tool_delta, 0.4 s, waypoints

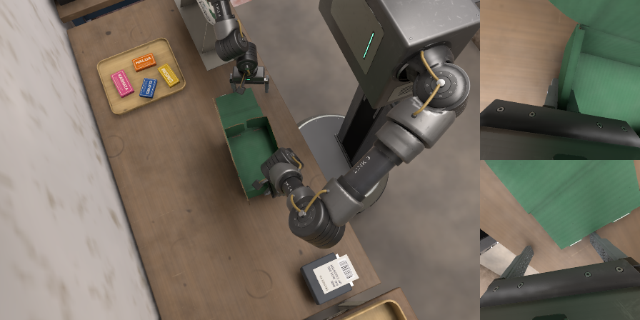R -42 1309 767, 3 100 1, -100 3 7, 110. L 9 1301 370, -30 95 -10, -30 1 95, 9. Base. Camera 1325, -6 94 35, 100 6 0

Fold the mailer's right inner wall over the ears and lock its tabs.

R510497480501501498500 L496499512500500500491 B500500500
